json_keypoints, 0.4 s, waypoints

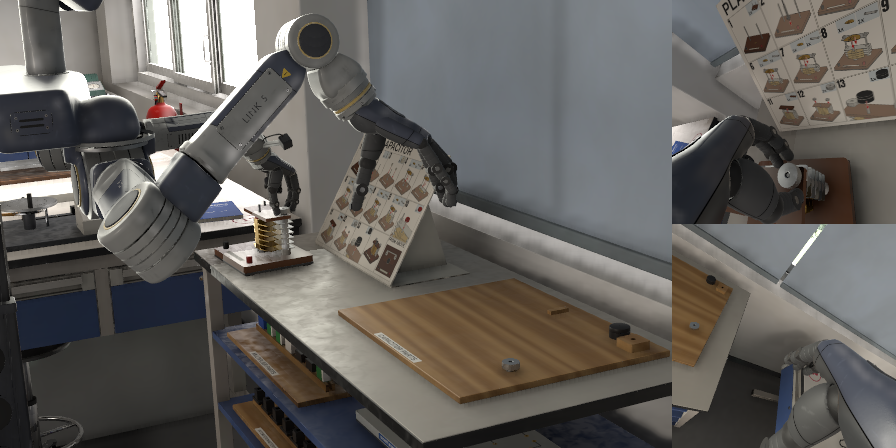R 401 -490 360, 0 0 -100, 97 -26 0, 96, tips 15 -12 123, 21 106 124, 4 106 125, -13 107 122, -28 104 102. L 579 487 135, 0 0 -100, -84 -54 0, 32, tips 16 -23 125, 24 -70 125, 6 -70 125, -10 -40 62, -21 -39 56. Base. Camera -169 -1663 651, 37 90 -24, 92 -39 -5
{"right": {"points": [401.4, -490.0, 479.6, 345.2, -475.4, 359.7, 457.2, -505.3, 359.6], "thumb": [15.0, -12.1, 123.1], "index": [21.1, 105.7, 124.2], "middle": [4.0, 106.3, 125.3], "ring": [-12.5, 106.7, 121.6], "little": [-28.1, 104.4, 102.2]}, "left": {"points": [578.9, 487.3, 255.2, 556.8, 472.9, 135.3, 600.4, 500.7, 135.1], "thumb": [15.7, -23.3, 124.8], "index": [23.5, -70.1, 125.3], "middle": [5.8, -70.0, 124.9], "ring": [-10.0, -40.3, 62.3], "little": [-21.4, -39.1, 56.2]}, "base": [0.0, 0.0, 0.000]}

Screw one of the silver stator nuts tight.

{"right": {"points": [401.0, -490.2, 479.5, 344.9, -475.6, 359.5, 456.9, -505.5, 359.5], "thumb": [14.9, -12.0, 123.1]}, "left": {"points": [578.7, 487.3, 254.6, 572.5, 461.5, 134.8, 584.3, 511.5, 134.4], "thumb": [15.4, -23.5, 124.8], "index": [23.6, -69.6, 125.3], "middle": [5.8, -69.7, 124.9], "ring": [-10.0, -40.3, 66.0], "little": [-21.3, -39.2, 59.3]}}
